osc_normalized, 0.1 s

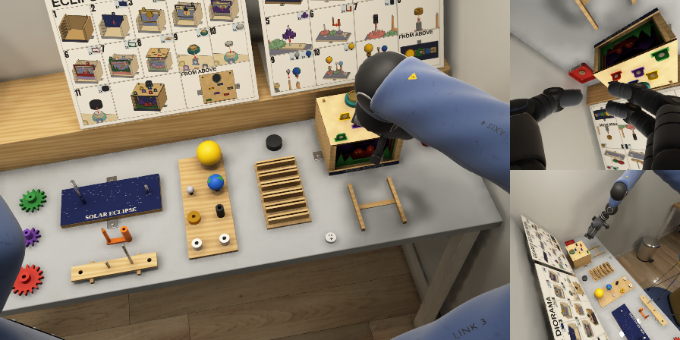R 825 -266 195, 60 -3 -80, 5 100 0, 32, tips 0 -28 159, 15 27 160, -15 26 161. Base. Camera 52 -385 1096, 50 30 -81, 44 -90 -6

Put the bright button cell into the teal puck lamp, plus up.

[-0.104, 0.030, -0.007, -0.012, 0.063, 0.049, 0.57, 0.000, 0.000, 0.000, 0.000, 0.000, 0.000, 0.000, 0.000, 0.000, 0.000, 0.000, 0.000]
